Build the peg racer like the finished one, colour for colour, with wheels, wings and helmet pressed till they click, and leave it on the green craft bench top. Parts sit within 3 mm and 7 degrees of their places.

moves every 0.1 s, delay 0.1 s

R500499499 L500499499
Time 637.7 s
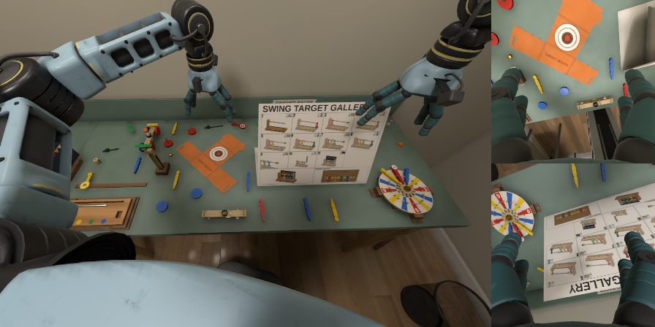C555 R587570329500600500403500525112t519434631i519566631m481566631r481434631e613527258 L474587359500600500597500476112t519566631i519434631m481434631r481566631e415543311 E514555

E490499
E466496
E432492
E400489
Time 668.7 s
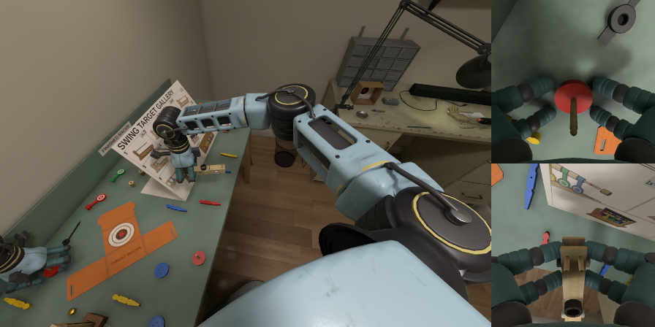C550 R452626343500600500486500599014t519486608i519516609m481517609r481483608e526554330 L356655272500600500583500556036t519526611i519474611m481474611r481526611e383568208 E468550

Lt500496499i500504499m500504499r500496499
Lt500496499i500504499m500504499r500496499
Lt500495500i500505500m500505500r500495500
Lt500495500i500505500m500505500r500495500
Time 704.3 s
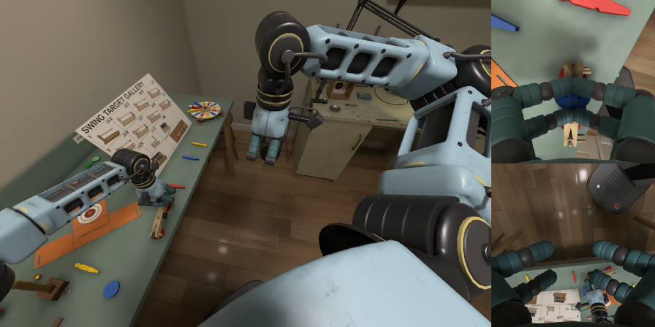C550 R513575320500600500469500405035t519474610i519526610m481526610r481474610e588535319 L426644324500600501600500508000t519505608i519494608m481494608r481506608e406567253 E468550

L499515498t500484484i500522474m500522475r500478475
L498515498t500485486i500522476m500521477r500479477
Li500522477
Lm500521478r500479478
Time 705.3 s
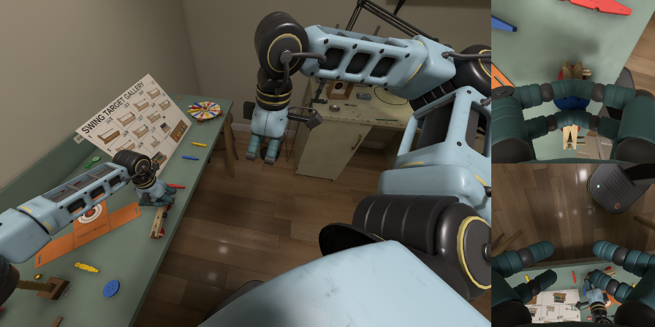C550 R513575321500600500469500405035t519474610i519526610m481526610r481474610e587535320 L425645325500600501600500508000t519504606i519495606m481495605r481505605e406568254 E468550

L497477490t500520506
L495470479t500515503i500483503m500485503r500514503
L489477459t500505501i500493501m500493501r500506501
L482491440t500501500i500498500m500498500
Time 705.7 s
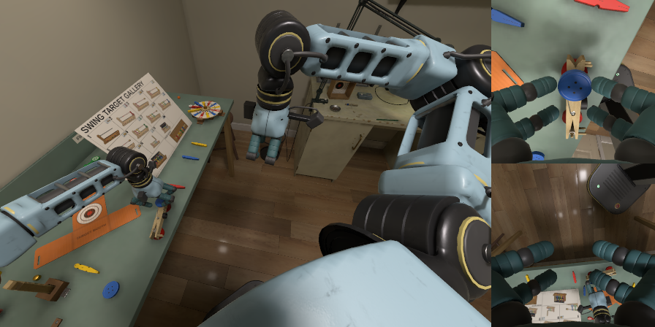C550 R514575320500600500469500405035t519474610i519526610m481526610r481474610e588535318 L425640322500600501600500508035t519527611i519475611m481475611r481525611e403565250 E468550

L477503426
L476508420e461493436
L476510418
L477511417
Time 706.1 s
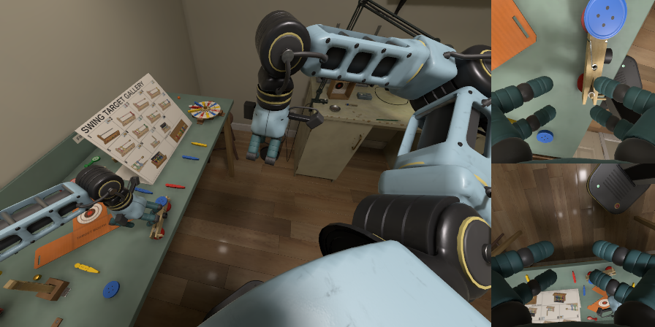C550 R514575320500600500469500405035t519474610i519526610m481526610r481474610e589535319 L419638301500600502600500508038t519527611i519473611m481473611r481527611e389562233 E468550

L477511417
L478511419
L480509428
L484508440
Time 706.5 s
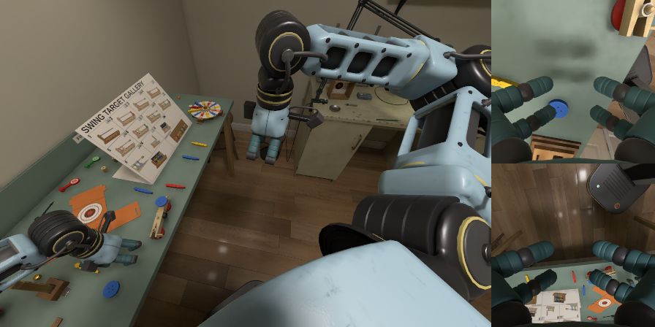C550 R513575320500600500469500405035t519474610i519526610m481526610r481474610e588535319 L411642275500600502600500508038t519527611i519473611m481473611r481527611e382560209 E468550

L490505460
hold
hold
hold
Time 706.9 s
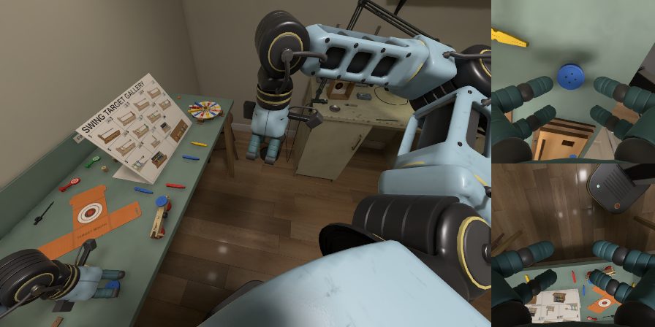C550 R513575321500600500469500405035t519474610i519526610m481526610r481474610e588535320 L407644261500600501600500508038t519527611i519473611m481473611r481527611e382559194 E468550

hold
hold
L499508500
L498517502499501500500
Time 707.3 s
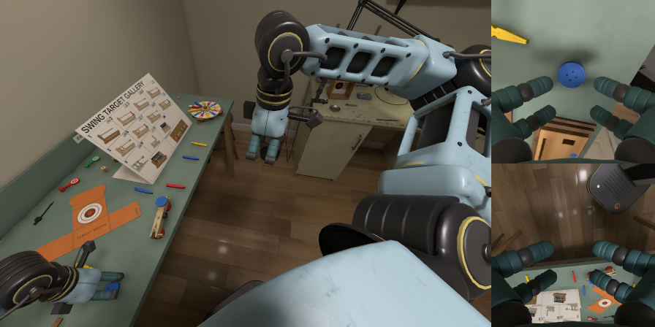C550 R513575320500600500469500405035t519474610i519526610m481526610r481474610e588535319 L407644260500600500600500508038t519527611i519473611m481473611r481527611e382559193 E468550

L498525502
L499527502
L500524501
L500518499
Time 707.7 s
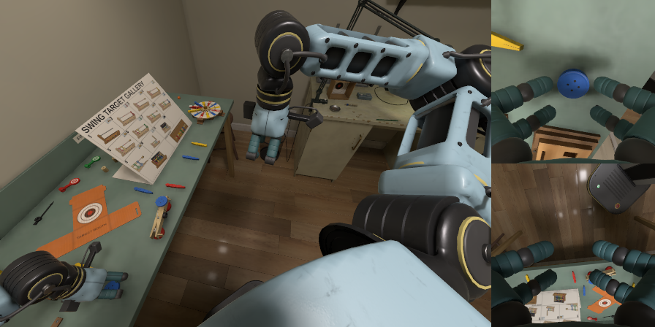C550 R513575320500600500469500405035t519474610i519526610m481526610r481474610e588535319 L406651261500600499600500507038t519527611i519473611m481473611r481527611e382562197 E468550

L500513499
L500510499
L501507499
hold
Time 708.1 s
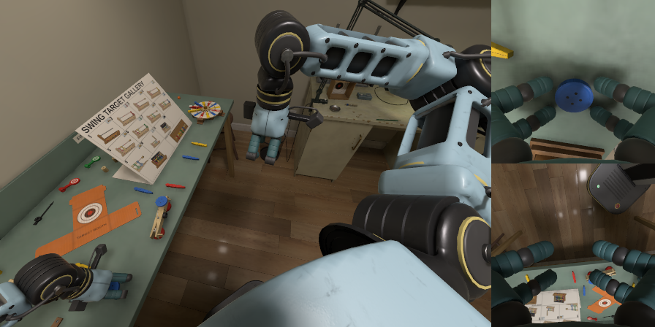C550 R513575320500600500469500405035t519474610i519526610m481526610r481474610e588535319 L406656261500600500600500507037t519527611i519473611m481473611r481527611e382564199 E468550

hold
Lt500501501i500499501m500499501
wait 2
Lt500497499i500503499m500503499r500497499
hold
Lt500496499i500504499m500504499
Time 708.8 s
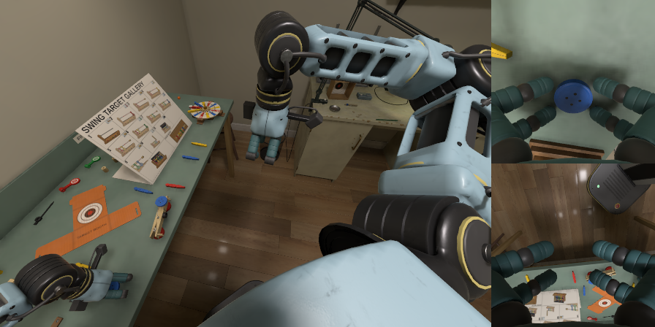C550 R513575321500600500469500405035t519474610i519526610m481526610r481474610e588535320 L406656261500600500600500507036t519526611i519474610m481474610r481526611e382564199 E468550

Lt500496499i500504499m500504499r500496499
Lt500495500i500505500m500505500r500495500
Lt500495500i500505500m500505500r500495500
Lt500495500i500505500m500505500r500495500
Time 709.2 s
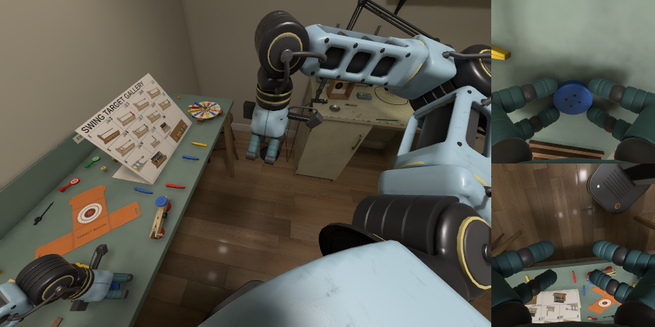C550 R513575321500600500469500405035t519474610i519526610m481526610r481474610e588535319 L406656261500600500600500507026t519521609i519478609m481478609r481522609e382564199 E468550

Lt500501500i500504500m500500501r500495500
Lt500500499i500501499m500501499r500499499
Lt500498499i500503498m500504498r500497498
L500500499t500497499
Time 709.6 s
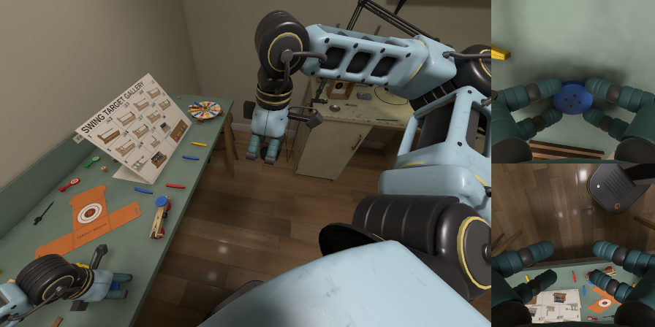C550 R513575321500600500469500405035t519474610i519526610m481526610r481474610e588535319 L406656261500600500600500507021t519519609i519482609m481481609r481519609e382564199 E468550

L500494499
L500487499500502500500m500503499
L501480501500506500500e498489497
L506475508500513500500
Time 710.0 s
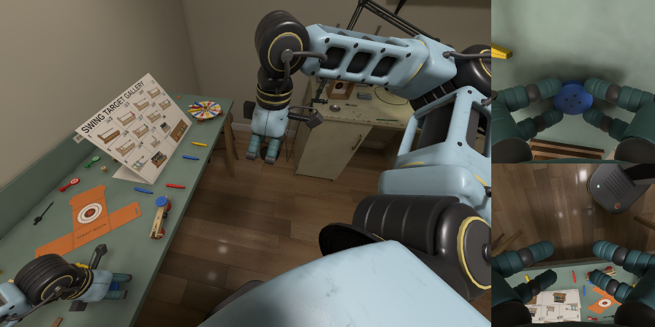C550 R513575320500600500469500405035t519474610i519526610m481526610r481474610e588535319 L406655261500600500600500506020t519518608i519482608m481482608r481518608e382563198 E468550

L512471521500522500500
L520471535500530500500
L527474547500535500500
L531478553500538500500
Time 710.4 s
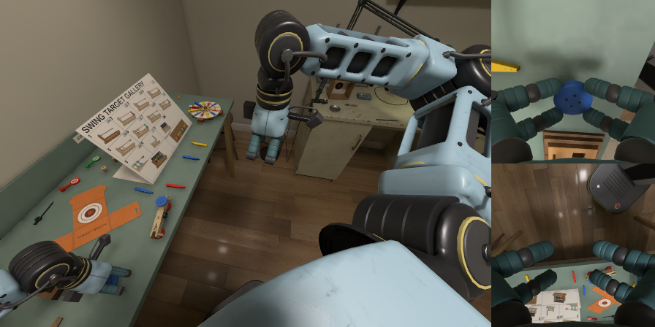C550 R513575321500600500469500405035t519474610i519526610m481526610r481474610e588535320 L409646267500600500599500486020t519518608i519482608m481482608r481518608e381560203 E468550

L533480557501539500500
L533481557501540500500
L533482557501540499500
L529492549501536499500
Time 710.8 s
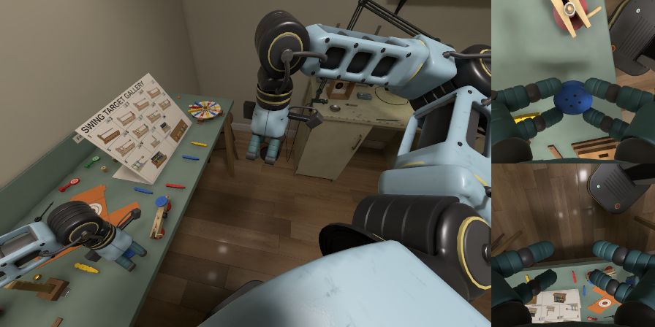C550 R513575320500600500469500405035t519474610i519526610m481526610r481474610e588535319 L419640284500600500583500445020t519518608i519482608m481482608r481518608e384560221 E468550

L522508536501530499500
L513517521501522500500
L506515509
hold
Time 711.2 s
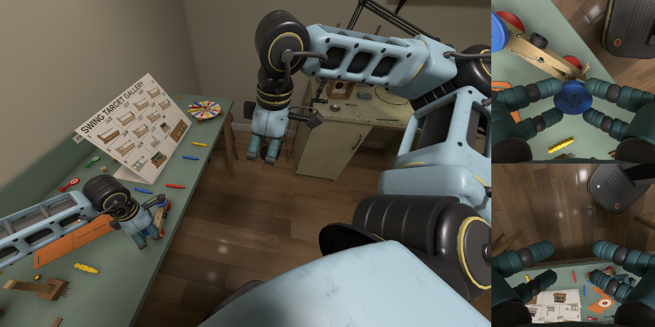C550 R513575320500600500469500405035t519474610i519526610m481526610r481474610e588535319 L427640298500600499558499419020t519518608i519482608m481482608r481518608e390561235 E468550

hold
hold
hold
L499502500
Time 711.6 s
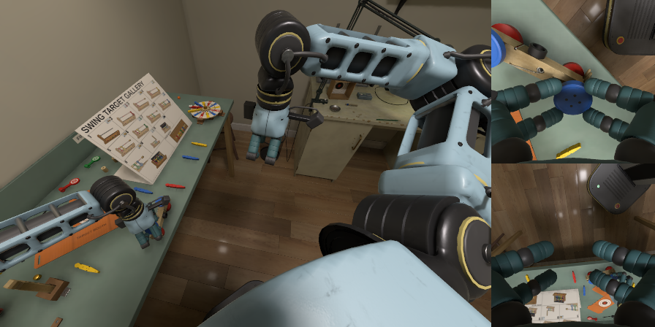C550 R513575320500600500469500405035t519474610i519526610m481526610r481474610e588535319 L427642299500600500554500416020t519518608i519482608m481482608r481518608e391562236 E468550

L499504501
L499506501
L500507500
L500506499
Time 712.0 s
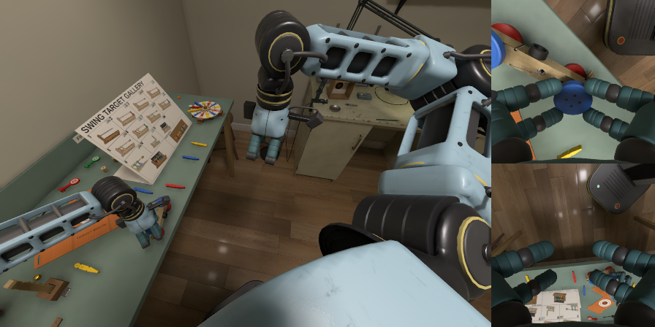C550 R513575320500600500469500405035t519474610i519526610m481526610r481474610e588535319 L427643300500600500554500416020t519518608i519482608m481482608r481518608e391563237 E468550

L500505499
L500503499
hold
hold
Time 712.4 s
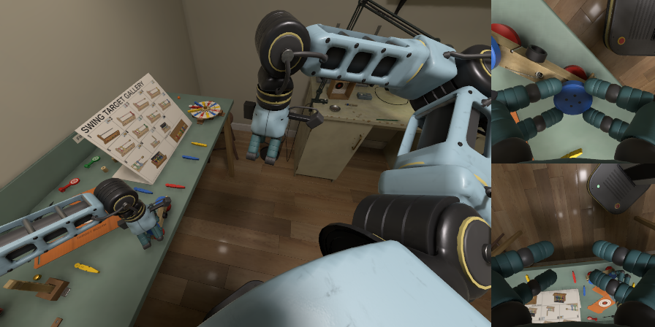C550 R513575320500600500469500405035t519474610i519526610m481526610r481474610e588535319 L427645300500600500554500416020t519518608i519482608m481482608r481518608e391564237 E468550

hold
Li500502499r500498499
Lt500499500i500501500m500501500r500499500
Lt500501500i500499500m500499500r500501500
Lt500502500i500498500m500498500r500502500
Lt500502500
hold
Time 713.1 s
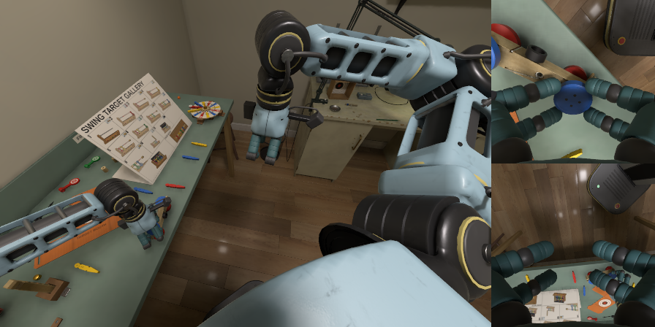C550 R513575320500600500469500405035t519474610i519526610m481526610r481474610e588535319 L427645300500600500554500416022t519519609i519481608m481480609r481520609e392564237 E468550

hold
L500498499
L500496499
L500493499
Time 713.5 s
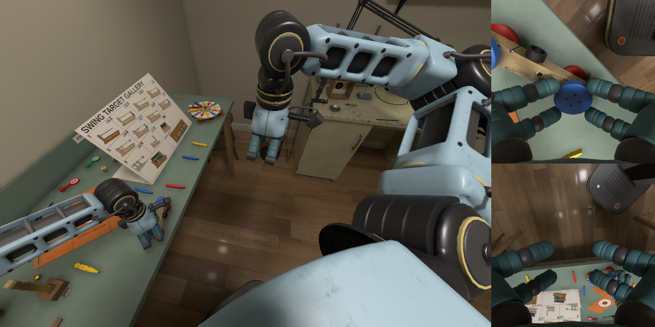C550 R513575320500600500469500405035t519474610i519526610m481526610r481474610e588535319 L427645300500600500554500416024t519520609i519480608m481479609r481520608e392564237 E468550

L500492499t500501500i500499500m500499500
L500493499r500501500
Li500499500
Li500499501
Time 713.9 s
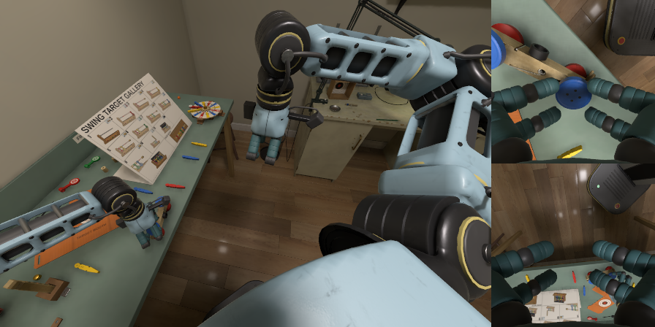C550 R513575320500600500469500405035t519474610i519526610m481526610r481474610e588535319 L427643300500600500554500416025t519521609i519479608m481479609r481521608e391563237 E468550

hold
Lr500500501
hold
Lt500495500i500505500m500505500r500495500
Lr500495500
Lt500495500i500505500r500495500
Lt500495500i500505500m500505500r500495500
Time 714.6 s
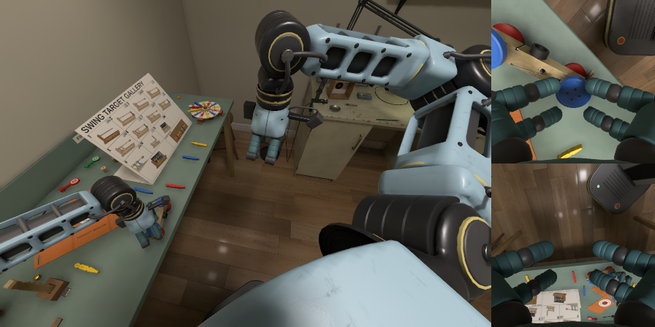C550 R513575320500600500469500405035t519474610i519526610m481526610r481474610e588535319 L427643300500600500554500416020t519518609i519481609m481482609r481518609e391563237 E468550

Lt500495500i500505500m500505500r500495500
Lt500495500i500505500r500495500
Lt500495500i500505500m500505500r500495500
Lt500495500i500505500m500505500r500495500
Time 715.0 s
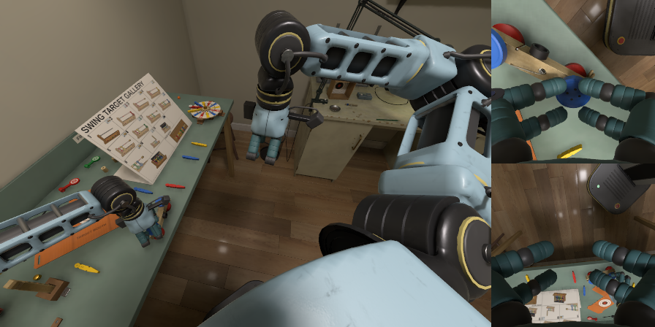C550 R513575320500600500469500405035t519474610i519526610m481526610r481474610e588535319 L427643300500600500554500416009t519512609i519487609m481487609r481513609e391563237 E468550

Lt500495500i500505500r500495500
Lt500495500i500505500m500505500r500495500
L500501499i500505500m500505500r500495500
L500504499t500499500i500501500m500501500r500499500
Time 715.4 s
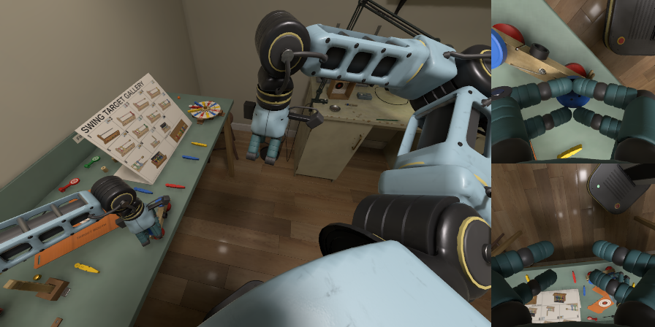C550 R513575320500600500469500405035t519474610i519526610m481526610r481474610e588535319 L427643300500600500554500416000t519506609i519492609m481492609r481507609e391563237 E468550

L500506499t500498499i500503498m500502499r500497498
L500508499i500504497m500502498
L500509499t500495496i500508494m500507495r500493495
L500511499t500489490i500517484m500516485r500484485e503503504
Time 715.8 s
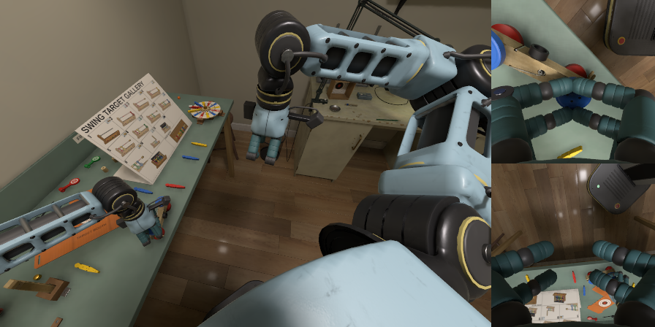C550 R513575320500600500469500405035t519474610i519526610m481526610r481474610e588535319 L427644300500600500554500416000t519505609i519493609m481493609r481506609e391563237 E468550

L499513499t500484485i500523475m500522476r500478476e503503504
L499515499t500484484i500523474m500522475r500478475
L499514498t500485486i500522476m500521477r500479477
Li500522477m500521478
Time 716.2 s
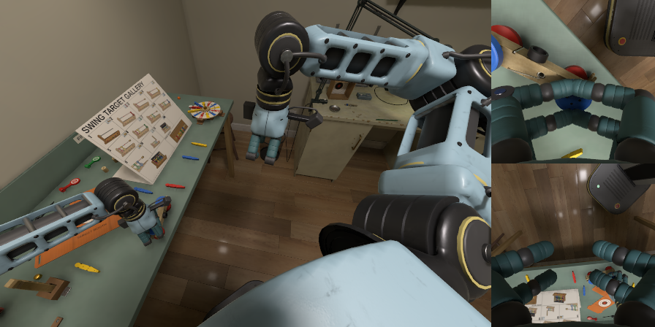C550 R513575321500600500469500405035t519474610i519526610m481526610r481474610e588535320 L427645301500600501554501416000t519504606i519495606m481495605r481504606e391563238 E468550

Lr500479478
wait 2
L499508498
L499502498
L499496498
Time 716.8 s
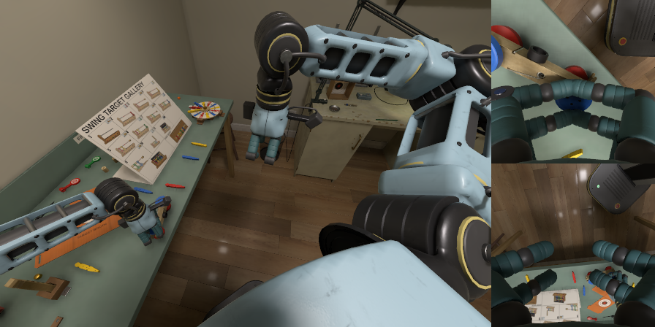C550 R513575321500600500469500405035t519474610i519526610m481526610r481474610e587535320 L426645301500600501554501416000t519503606i519495606m481495605r481504605e391563238 E468550

L499490498500498500500
L499487498502489497500
L500485497504477495500i500522476m500521477r500479476
L501486497507464493500i500522475m500521476
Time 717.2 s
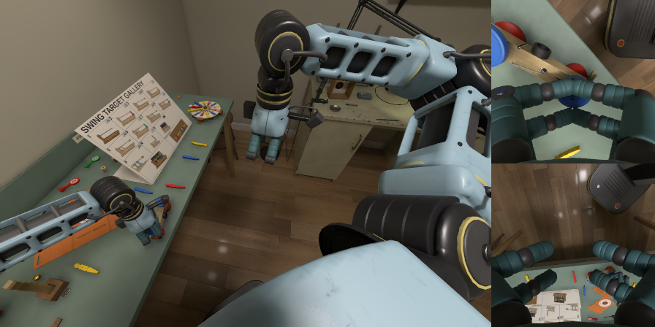C550 R513575320500600500469500405035t519474610i519526610m481526610r481474610e588535319 L427642300502600501559500420000t519504606i519495607m481495607r481504607e391562236 E468550

L500489497510455492500
L501491498512450492500
L502492497514448493500
L504492497515447495500
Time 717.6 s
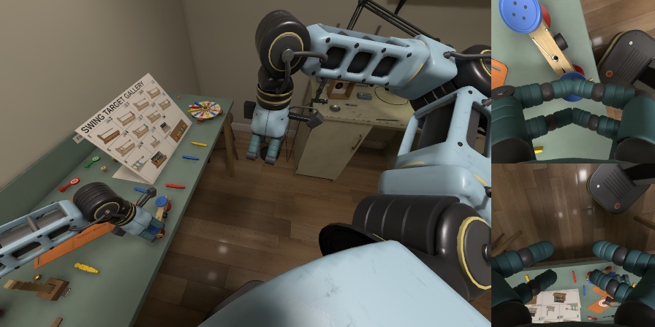C550 R513575320500600500469500405035t519474610i519526610m481526610r481474610e588535319 L427639300506599515591501458000t519504606i519495607m481495606r481504607e387562229 E468550

L505492497515447497500t500487488i500520479m500519480r500481479
L506493498516447500500t500490491i500516484m500515485r500485484
L506493498516447502500t500493494i500512488m500512489r500489489
L507493499515447504500t500496496i500508492m500507493r500493493
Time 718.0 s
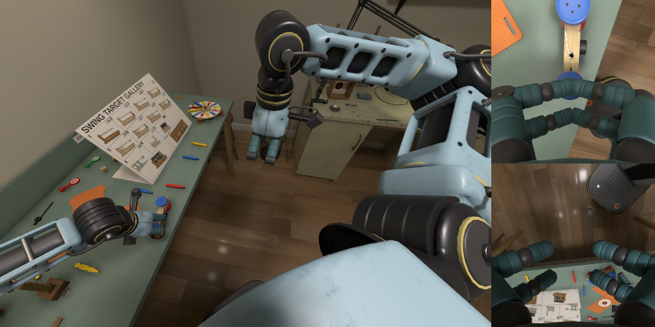C550 R513575320500600500469500405035t519474610i519526610m481526610r481474610e588535319 L428636300494595532599501516000t519504607i519495607m481495607r481504607e386564224 E468550

L507493499514447507500t500499498i500504496m500503496r500497496e517518528
L507493500513446509500t500502501i500499500m500498500r500502500e524519538
L508493500512446511500t500503501i500497501m500497501r500503501e531518545
L508493500510446513500m500497501e537507553
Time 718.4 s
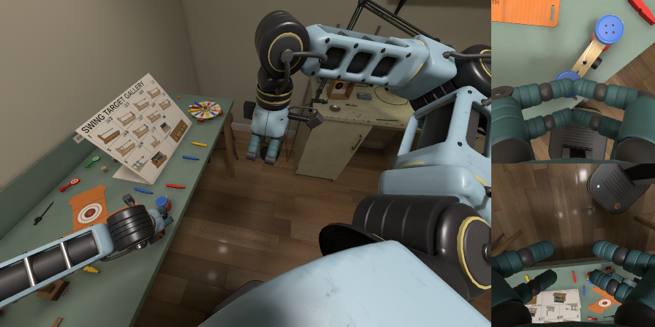C550 R513575320500600500469500405035t519474610i519526610m481526610r481474610e588535319 L430634300466588534572501569000t519506607i519493607m481493607r481506607e390570231 E468550

L508493500508447514500e543493559
L507493501506447516500t500493495i500510492m500510492r500490492e548482560
L506492501504450516500t500486488i500519481m500519481r500482481e550479554
L504493501502463512500t500500502i500500502m500500502r500501502e539485537
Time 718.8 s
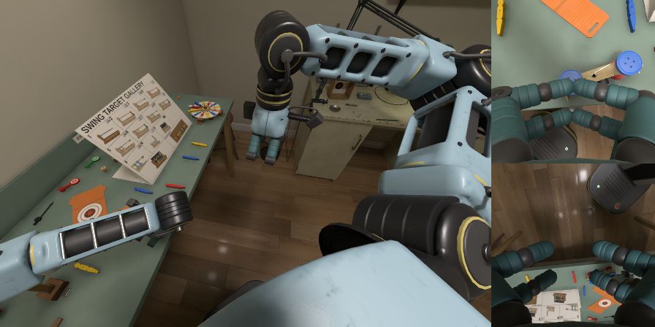C550 R513575320500600500469500405035t519474610i519526610m481526610r481474610e588535319 L431632300439579512520500598000t519505606i519494606m481494605r481505606e402570248 E468550

Lt500503503i500497504m500498504r500503504e522491519
Lt500503503m500497504r500503504
Lt500503500i500497500m500497500r500503500
Lt500495494i500509491m500507491r500492491
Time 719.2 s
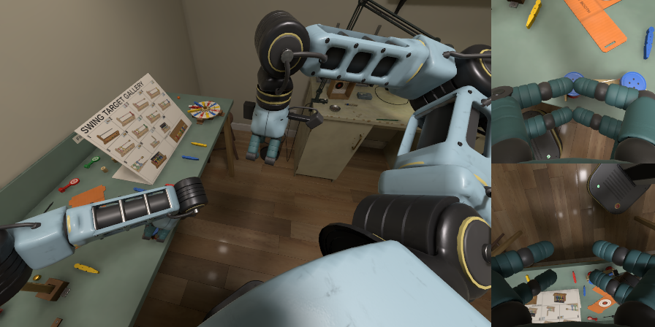C550 R513575320500600500469500405035t519474610i519526610m481526610r481474610e588535319 L432631299432573497495500600000t519508609i519492609m481492609r481507609e411566257 E468550

Lt500488487i500518480m500517480r500483480
Lt500485484i500520475m500520476r500480475
Lt500490490i500515483m500515484r500486484
L500500499t500493495i500510490m500510491r500490490
